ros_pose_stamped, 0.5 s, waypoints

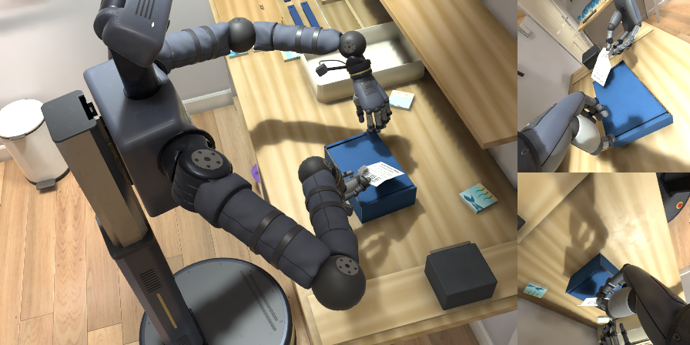R 458 -217 929, 94 11 -31, -33 20 -92, 0, tips 15 41 123, 21 50 125, 4 58 127, -13 54 122, -28 55 109. L 587 -33 908, 0 1 -100, 7 100 1, 34, tips 15 -22 124, 21 -71 125, 4 -72 126, -13 -71 122, -27 -74 109. Base. Camera -60 -965 2030, 21 63 -75, 88 -45 -13
right_pose: {position: {x: 0.4582, y: -0.2173, z: 0.9293}, orientation: {x: -0.537, y: 0.606, z: -0.335, w: 0.482}}
right_gripper: {position: 0.0000}
right_thumb: {thumb_x: 0.0151, thumb_y: 0.0409, thumb_z: 0.1232}
right_index: {index_x: 0.0210, index_y: 0.0501, index_z: 0.1254}
right_middle: {middle_x: 0.0040, middle_y: 0.0583, middle_z: 0.1268}
right_ring: {ring_x: -0.0127, ring_y: 0.0535, ring_z: 0.1221}
right_little: {little_x: -0.0276, little_y: 0.0554, little_z: 0.1095}
left_pose: {position: {x: 0.5868, y: -0.0328, z: 0.9082}, orientation: {x: 0.033, y: 0.999, z: 0.004, w: 0.000}}
left_gripper: {position: 0.0345}
left_thumb: {thumb_x: 0.0149, thumb_y: -0.0220, thumb_z: 0.1243}
left_index: {index_x: 0.0211, index_y: -0.0715, index_z: 0.1254}
left_middle: {middle_x: 0.0041, middle_y: -0.0715, middle_z: 0.1257}
left_ring: {ring_x: -0.0126, ring_y: -0.0714, ring_z: 0.1219}
left_little: {little_x: -0.0271, little_y: -0.0743, little_z: 0.1091}
base: {forward: 0.0000, left: 0.0000, turn_left: 0.000}

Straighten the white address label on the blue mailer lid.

right_pose: {position: {x: 0.4739, y: -0.1761, z: 0.9191}, orientation: {x: -0.447, y: 0.680, z: -0.362, w: 0.455}}
right_thumb: {thumb_x: 0.0170, thumb_y: 0.0502, thumb_z: 0.1200}
right_index: {index_x: 0.0201, index_y: 0.0416, index_z: 0.1220}
right_middle: {middle_x: 0.0040, middle_y: 0.0569, middle_z: 0.1264}
right_little: {little_x: -0.0277, little_y: 0.0557, little_z: 0.1095}
left_pose: {position: {x: 0.5868, y: -0.0328, z: 0.9083}, orientation: {x: 0.034, y: 0.999, z: 0.004, w: 0.000}}
left_gripper: {position: 0.0347}
left_thumb: {thumb_x: 0.0150, thumb_y: -0.0222, thumb_z: 0.1244}
left_index: {index_x: 0.0212, index_y: -0.0722, index_z: 0.1256}
left_middle: {middle_x: 0.0042, middle_y: -0.0715, middle_z: 0.1257}
left_little: {little_x: -0.0272, little_y: -0.0741, little_z: 0.1091}
